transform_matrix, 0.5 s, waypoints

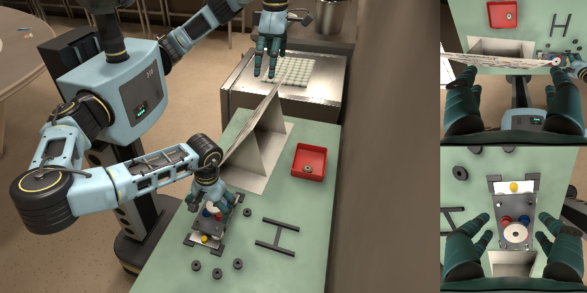R 421 -207 91, 0 2 -100, -100 2 0, 78, tips 18 -46 131, 19 48 132, -19 47 131, -19 -46 131. L 492 89 401, 0 0 -100, 0 -100 0, 112, tips 19 66 131, 19 -66 131, -19 -66 131, -19 66 131. Base. Camera 640 -609 729, -30 68 -67, 93 37 -5
right matrix: -0.025 -1.000 -0.001 0.421 -0.999 0.024 0.024 -0.207 -0.024 0.002 -1.000 0.091; gripper: 0.078; thumb: 0.018 -0.046 0.131; index: 0.019 0.048 0.132; middle: -0.019 0.047 0.131; ring: -0.019 -0.046 0.131
left matrix: 1.000 0.000 -0.002 0.492 0.000 -1.000 0.000 0.089 -0.002 0.000 -1.000 0.401; gripper: 0.112; thumb: 0.019 0.066 0.131; index: 0.019 -0.066 0.131; middle: -0.019 -0.066 0.131; ring: -0.019 0.066 0.131
base: 0.000 0.000 0.000

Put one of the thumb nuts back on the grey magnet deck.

right matrix: -0.146 -0.989 0.021 0.432 -0.984 0.148 0.101 -0.315 -0.103 -0.006 -0.995 0.071; gripper: 0.040; thumb: 0.018 -0.025 0.131; index: 0.019 0.029 0.132; middle: -0.019 0.026 0.131; ring: -0.019 -0.025 0.131
left matrix: 1.000 0.000 -0.001 0.491 0.000 -1.000 0.000 0.088 -0.001 0.000 -1.000 0.402
base: 0.000 0.000 -0.001
